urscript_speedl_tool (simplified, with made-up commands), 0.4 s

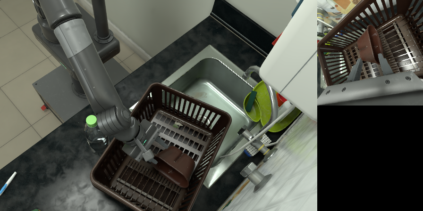R 54 873 286, 57 81 -13, -57 28 -78, 48. Camera 1852, 5 89 46, 100 -6 0

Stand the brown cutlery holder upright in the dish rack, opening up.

speedl(in_tool([0.009, -0.011, 0.103, 0.01, 0.01, 0.01]), a=5)
rq_move(144)
